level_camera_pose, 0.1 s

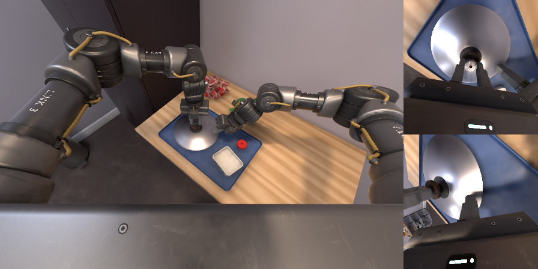R 67 601 389, -52 84 12, 85 50 17, 0. L -28 552 410, 0 100 1, 100 0 -7, 26. Base. Head 0 58. Camera 630, 0 85 53, 100 0 0
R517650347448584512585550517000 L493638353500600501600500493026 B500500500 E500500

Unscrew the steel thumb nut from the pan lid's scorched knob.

R517652347449585511585549517000 L493638353500600500600500493000
